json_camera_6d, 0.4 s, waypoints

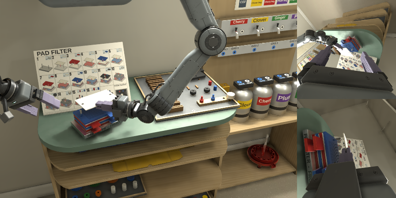R -201 24 1159, -95 -13 29, -3 -88 -48, 2. L -341 28 923, 50 38 78, -87 25 43, 94. Base. Camera 735, -1 -86 -51
{"right": {"position": [-0.201, 0.024, 1.159], "rotation": [-0.314, 0.465, -0.828, -0.028, -0.876, -0.482], "gripper": 0.002}, "left": {"position": [-0.341, 0.028, 0.923], "rotation": [0.029, 0.889, -0.456, -0.865, 0.251, 0.434], "gripper": 0.094}, "base": [0.000, 0.000, 0.000]}

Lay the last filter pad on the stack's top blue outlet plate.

{"right": {"position": [-0.211, 0.038, 1.157], "rotation": [-0.302, 0.488, -0.819, -0.015, -0.861, -0.508], "gripper": 0.000}, "left": {"position": [-0.340, 0.028, 0.923], "rotation": [0.029, 0.889, -0.456, -0.864, 0.252, 0.435], "gripper": 0.094}, "base": [0.000, 0.000, 0.000]}
